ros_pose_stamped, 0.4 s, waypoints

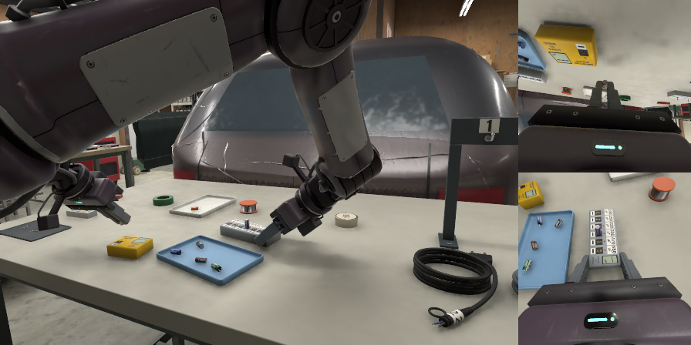R 585 -283 19, 19 72 -67, 97 -26 0, 55. L 491 25 57, 69 -4 -72, -1 100 -6, 9. Camera -19 -510 275, 91 37 -19, 37 -93 -3
right_pose: {position: {x: 0.5849, y: -0.2826, z: 0.0193}, orientation: {x: -0.723, y: -0.558, z: -0.324, w: 0.247}}
right_gripper: {position: 0.0547}
left_pose: {position: {x: 0.4908, y: 0.0247, z: 0.0568}, orientation: {x: -0.016, y: 0.927, z: -0.028, w: 0.373}}
left_gripper: {position: 0.0089}

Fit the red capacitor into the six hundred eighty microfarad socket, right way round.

right_pose: {position: {x: 0.5851, y: -0.2828, z: 0.0184}, orientation: {x: -0.724, y: -0.557, z: -0.323, w: 0.248}}
right_gripper: {position: 0.0446}
left_pose: {position: {x: 0.5112, y: -0.0354, z: 0.0922}, orientation: {x: -0.195, y: 0.920, z: -0.174, w: 0.292}}
left_gripper: {position: 0.0000}
